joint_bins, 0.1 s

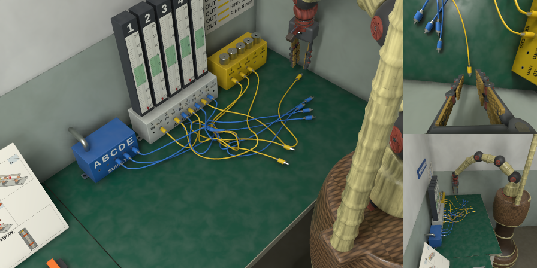R joints 12 52 24 60 -4 41 50, 752 -163 80, 4 -5 -100, 86 52 0, 32. Torso joints 330. Base. Camera -396 584 1186, 64 -20 -74, -36 -93 -6

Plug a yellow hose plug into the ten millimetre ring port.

128 129 129 128 128 127 128 63 128 128 128 128
